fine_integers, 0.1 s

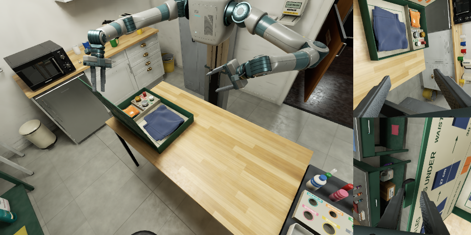R 912 -129 465, 53 25 -81, -84 2 -55, 34. L 486 322 432, 1 -79 -61, 0 -61 79, 90. Base. Camera 1126 702 978, -45 -51 -74, -66 74 -11
91190,-12888,46549,-18508,17443,-3064,3371,48563,32187,43247,22302,44,54,8990,0,0,0

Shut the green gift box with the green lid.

89437,-12920,46839,-18497,17297,-3015,3065,48570,32193,43237,22309,48,53,8990,-14,13,1
